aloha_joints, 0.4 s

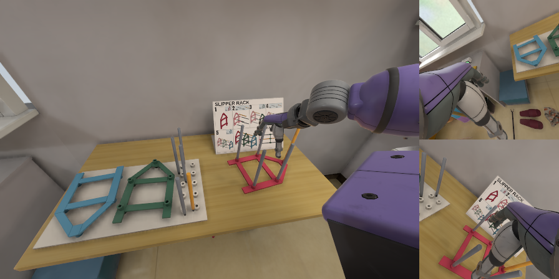R joints 73 115 -63 132 64 -45 53, 359 -433 267, 4 -1 -100, 96 -27 4, 96, tips 15 -11 123, 24 105 124, 6 102 125, -10 40 66. L joints -1 61 72 125 83 -105 7, 295 456 366, 0 0 -100, -100 0 0, 96, tips 15 12 123, 21 -106 124, 4 -106 125, -13 -107 122. Torso joints 469. Base. Head -34 38. Camera 140 -48 590, 65 -44 -62, -56 -83 0
[-0.023, 1.057, 1.254, 2.186, 1.452, -1.836, 0.127, 1.00, 0.015, 0.012, 0.123, 0.021, -0.106, 0.124, 0.004, -0.106, 0.125, -0.013, -0.107, 0.122, 1.276, 2.004, -1.091, 2.308, 1.122, -0.786, 0.920, 1.00, 0.015, -0.011, 0.123, 0.024, 0.105, 0.124, 0.006, 0.102, 0.125, -0.010, 0.040, 0.066, 0.469, 0.000, 0.000, 0.000, -0.593, 0.663]

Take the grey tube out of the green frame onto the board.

[-0.023, 1.058, 1.253, 2.185, 1.451, -1.835, 0.127, 1.00, 0.015, 0.012, 0.123, 0.021, -0.106, 0.124, 0.004, -0.106, 0.125, -0.013, -0.107, 0.122, 1.270, 1.939, -1.045, 2.310, 1.099, -0.857, 0.963, 0.78, 0.015, 0.005, 0.124, 0.024, 0.092, 0.125, 0.006, 0.091, 0.125, -0.010, 0.040, 0.065, 0.469, 0.000, 0.000, 0.000, -0.593, 0.663]
